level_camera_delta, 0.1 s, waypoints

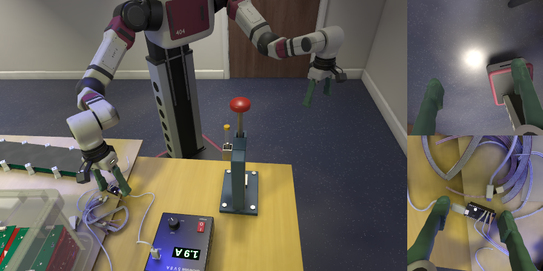R -310 588 520, 10 99 -10, -91 13 39, 73. L 355 535 835, 0 100 0, -81 0 -58, 100. Camera 609, -5 63 78, 100 9 0

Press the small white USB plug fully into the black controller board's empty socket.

R500490500500499500506 L500500499
